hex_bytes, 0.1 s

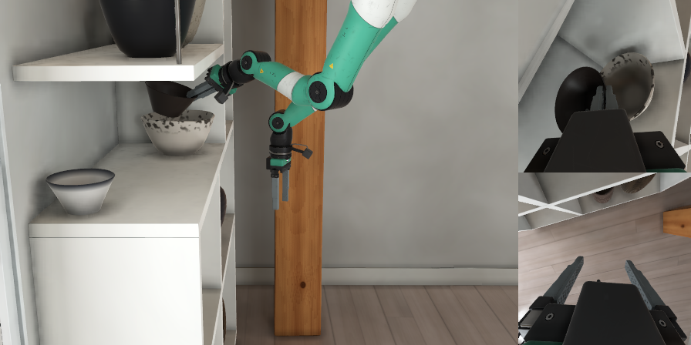R 62 556 1816, 0 100 0, 35 0 94, 80. L -183 226 1733, -71 40 57, 67 64 38, 4. Base. Camera 1312, 0 25 97, 100 0 0

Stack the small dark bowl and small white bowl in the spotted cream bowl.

80080080080080080000080F83D82F7B47F27DFFFF800800800
